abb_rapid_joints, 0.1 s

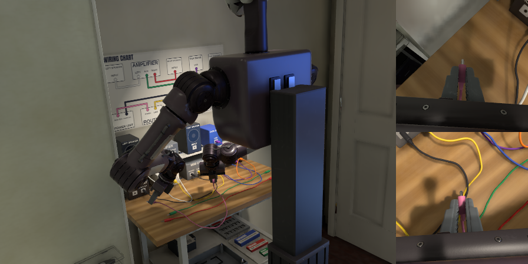R joints 28 24 -79 94 25 -90 85, 452 -87 921, 45 -34 -83, -60 -80 1, 10. L joints 19 43 -57 102 -23 -79 119, 464 226 922, 44 36 -82, 63 -78 0, 10. Torso joints 915. Base. Camera -714 736 1565, 81 -52 -27, -56 -82 -7
T_ROB_R: MoveAbsJ [27.6,24.0,-78.5,93.8,25.2,-89.8,85.5], vmax, fine, tool0;
T_ROB_R: g_MoveTo 10.3;
T_ROB_L: MoveAbsJ [19.3,42.6,-57.2,102.2,-22.5,-79.0,118.7], vmax, fine, tool0;
T_ROB_L: g_MoveTo 10.3;
Set_torso [915.3];
Set_base [0.0,0.0,0.0];

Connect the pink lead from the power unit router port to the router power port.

T_ROB_R: MoveAbsJ [28.4,20.1,-78.5,90.6,21.8,-85.1,81.6], vmax, fine, tool0;
T_ROB_R: g_MoveTo 0.0;
T_ROB_L: MoveAbsJ [22.7,45.4,-60.0,101.3,-23.3,-71.3,114.7], vmax, fine, tool0;
T_ROB_L: g_MoveTo 0.0;
Set_base [0.0,-0.2,0.0];
